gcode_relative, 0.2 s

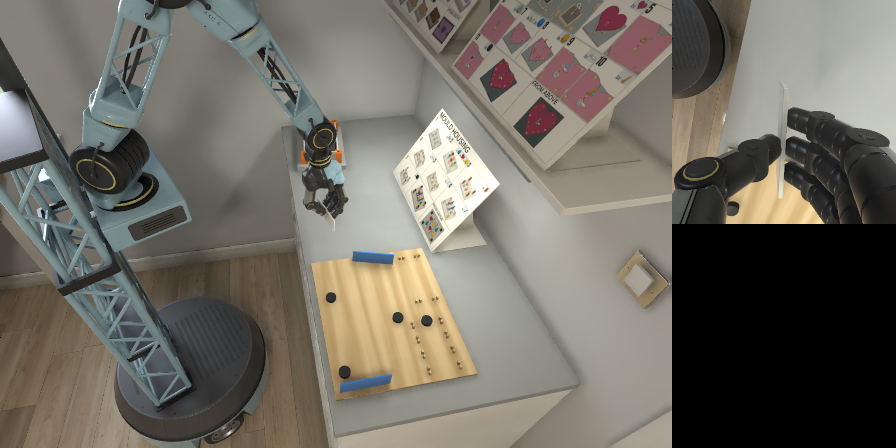R 537 -236 141, 8 -2 -100, 98 -16 9, 0, tips 0 -14 175, 30 9 178, 0 9 177, -30 9 178. Camera 50 -967 966, 41 57 -71, 82 -57 1

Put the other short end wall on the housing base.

G91 G1 X29.2 Y47.9 Z-0.2 A-0.1 B0.1 C6.0 S0.0
